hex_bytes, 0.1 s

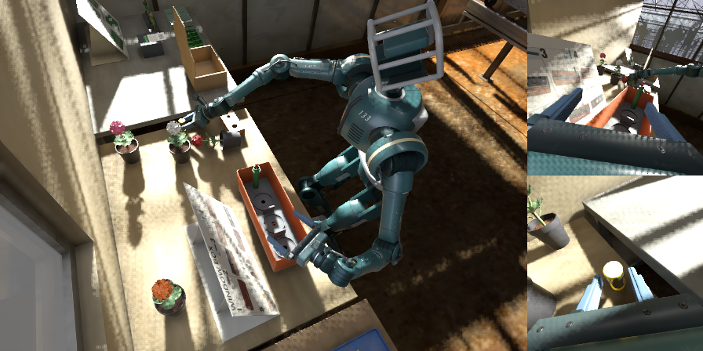R -314 1002 1030, -84 55 1, 1 0 100, 46. L 104 840 436, -72 7 69, 69 -2 73, 110. Base. Camera 1045, 4 80 60, 100 -5 0

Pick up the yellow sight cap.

7FD7FE834800800800950800800800800800800000800800800
